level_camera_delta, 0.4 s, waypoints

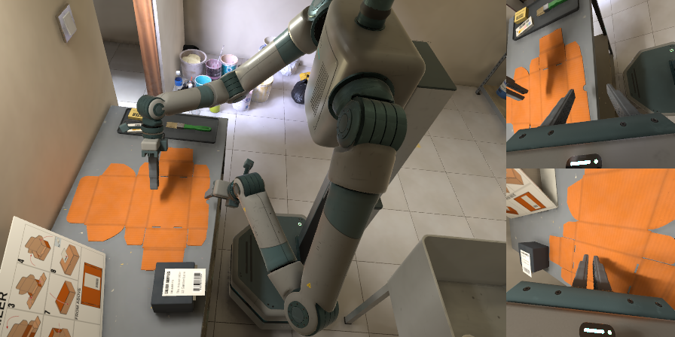R -225 926 675, 3 87 -49, -4 49 87, 12. L -5 951 655, -30 85 43, 95 32 4, 79. Base. Camera 1012, 9 76 64, 99 -12 0

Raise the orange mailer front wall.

R501564488500500501488 L536529502499500518478 B500500500
